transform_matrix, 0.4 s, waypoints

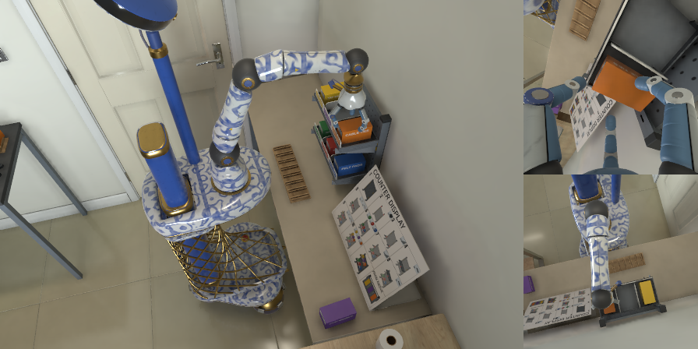R 499 -95 1214, 2 0 -100, 99 -10 2, 79, tips 0 -48 146, 41 24 146, -41 24 146. Base. Camera -13 -980 2217, 12 60 -79, 95 -29 -8
matrix: 0.100 0.995 0.019 0.499 0.995 -0.100 -0.004 -0.095 -0.002 0.020 -1.000 1.214; gripper: 0.079; thumb: 0.000 -0.048 0.146; index: 0.041 0.024 0.146; middle: -0.041 0.024 0.146
base: 0.000 0.000 0.000

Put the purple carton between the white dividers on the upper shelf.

matrix: 0.086 0.996 0.018 0.482 0.996 -0.086 -0.007 -0.181 -0.006 0.018 -1.000 1.223; gripper: 0.082; index: 0.043 0.024 0.146; middle: -0.043 0.025 0.146
